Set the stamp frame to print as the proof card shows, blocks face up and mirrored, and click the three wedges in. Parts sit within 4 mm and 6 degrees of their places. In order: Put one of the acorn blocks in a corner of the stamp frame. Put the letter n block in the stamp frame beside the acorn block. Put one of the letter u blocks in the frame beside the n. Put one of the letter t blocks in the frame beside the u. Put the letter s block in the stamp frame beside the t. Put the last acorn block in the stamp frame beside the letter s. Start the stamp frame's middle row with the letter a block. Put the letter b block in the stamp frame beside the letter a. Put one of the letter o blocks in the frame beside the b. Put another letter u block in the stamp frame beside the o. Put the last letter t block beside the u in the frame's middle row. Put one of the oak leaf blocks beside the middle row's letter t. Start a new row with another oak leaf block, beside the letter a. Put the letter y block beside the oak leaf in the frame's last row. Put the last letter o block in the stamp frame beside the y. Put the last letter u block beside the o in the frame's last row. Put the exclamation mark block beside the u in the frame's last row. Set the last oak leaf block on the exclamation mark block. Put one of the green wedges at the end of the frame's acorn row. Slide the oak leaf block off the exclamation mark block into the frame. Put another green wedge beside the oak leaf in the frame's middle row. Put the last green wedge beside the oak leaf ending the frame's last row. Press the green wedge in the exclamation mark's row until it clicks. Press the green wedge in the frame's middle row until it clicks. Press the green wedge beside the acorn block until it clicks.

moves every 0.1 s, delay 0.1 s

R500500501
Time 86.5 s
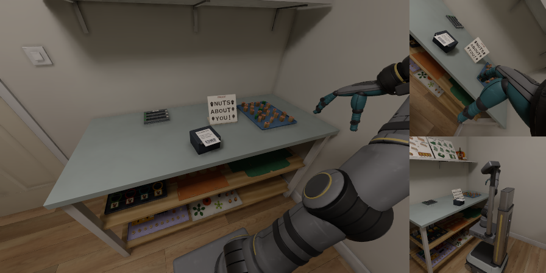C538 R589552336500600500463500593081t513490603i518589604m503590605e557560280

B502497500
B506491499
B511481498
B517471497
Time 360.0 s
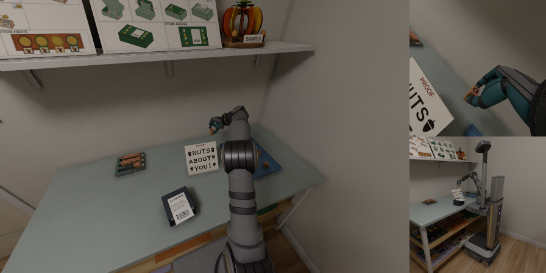C538 R506618414474596509447478582011t513522604i513554605m505538553e521568314

R427499483499504499500
R427500483499504500500
R428503483500503500500
R429507483500503500500
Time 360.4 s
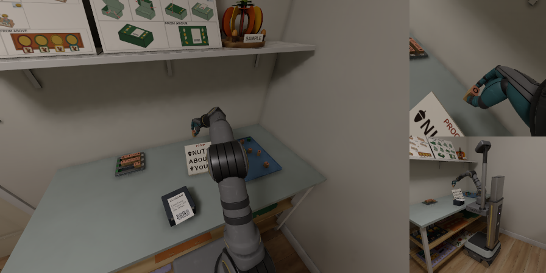C538 R480617407475596509451479584011t513522604i513554605m505538553e511564306

R430513483500503500500
R431520483500504500500
R432525484500504500500
R432527484500504500500
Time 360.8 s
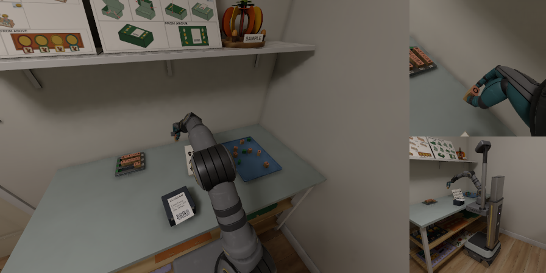C538 R456621401475596510454479586011t513522604i513554605m505538553e503564302

R433527484500504500500
R433527484500503500500
R433527484499503500500e454534491
R433527484499503500500
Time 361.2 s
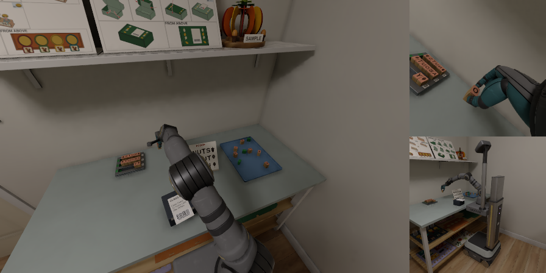C538 R432631395476596511458480588011t513522604i513554605m505538553e490571300

R433528484500504500500
R435528485500504500500
R441528486500504500500
R449527488t500510497
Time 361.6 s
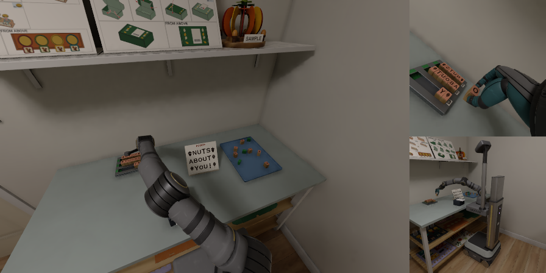C538 R412639390477597511461481590011t513522604i513554605m505538553e475587298

R463523491500502501500
R477518495
R488510497500501501500
R495505499
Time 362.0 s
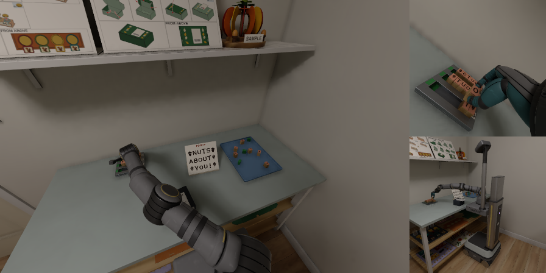C538 R394649386477597511464481591011t512522604i513555605m505538553e470602300

hold
hold
hold
R501508501500501501500
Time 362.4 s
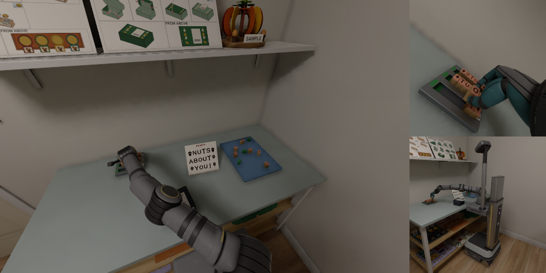C538 R392651385477597511464481592011t512522604i513555605m505538553e469605301

R501516501
R501520501499501501500
R501516500
R501511500
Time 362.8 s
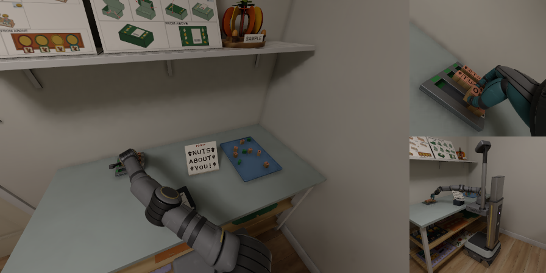C538 R392656386476597511466481592011t512522604i513555605m505538553e469607301

R501508500
R501508501
R502509501
R503509501
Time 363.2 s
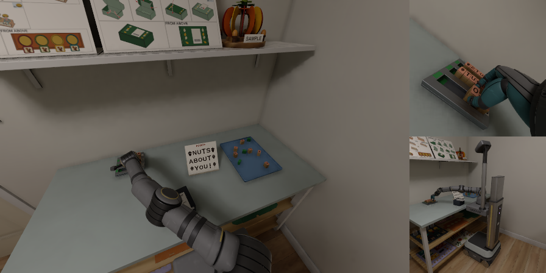C538 R392659386476597511466481592011t512522604i513554605m505538553e469608301

R503508501
R503506502
hold
hold
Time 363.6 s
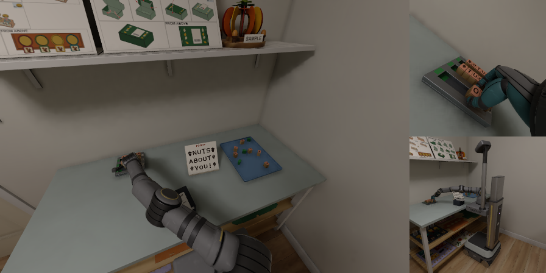C538 R393661386476597511466481592012t512522604i513553605m505538553e469609301

hold
Rt500505499i501496499
Rt499500500i500499500
Rt500499500i500501500
Rt500498500i500502500
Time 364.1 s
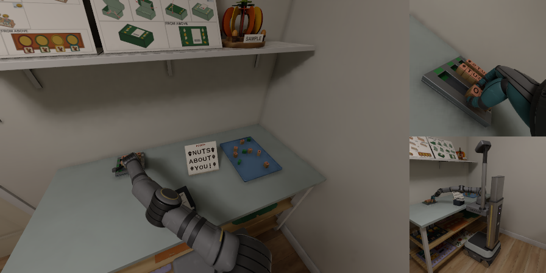C538 R393661386476597511466481592012t513521604i513554605m505538553e469609301

Rt500497500i500502500
Ri500502500
Rt499496500
hold
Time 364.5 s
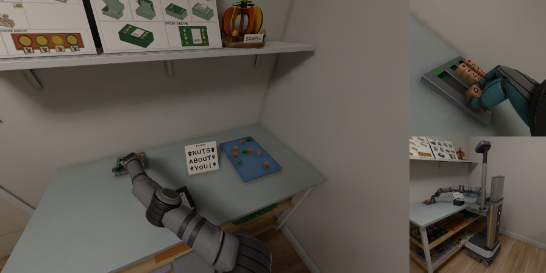C538 R393661386476597511466481592015t513520604i513557606m505538553e469609301

hold
Rt499496501
R501494500t499495501
R501482500
R504472501500500501500t499495500i500501500
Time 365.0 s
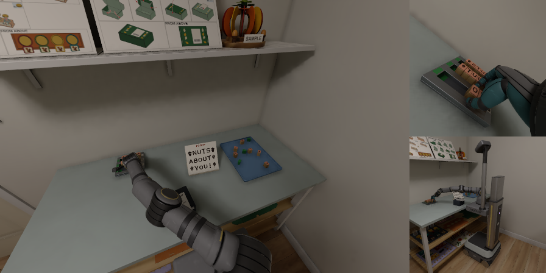C538 R393661386476597511466481592017t513518604i513557606m505538553e469609301

R511469501499500503500t500501500i500503500m500499504
R526471502498499507500t500503500m500500505
R542469502496498511500t501504500m500500505
R557468502494497514500m500500505
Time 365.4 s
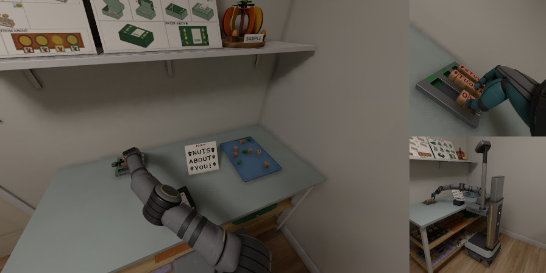C538 R396652386473596510466481592020t512516604i513560606m505537556e470599299

R566467500493496516500m500501503
R570468500493496517500m500500502e583437525
R571465500494496517500m500500502e587452521
R571465501494496516500
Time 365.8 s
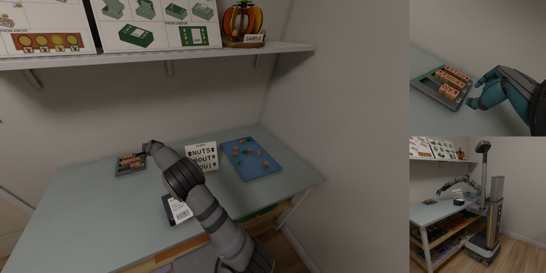C538 R417641387456590502466482592019t513518604i513561606m505538560e490574304

R572466502495496515500
R573468502494496515500m500500501
R573469503494496514500
R574470503494497513500
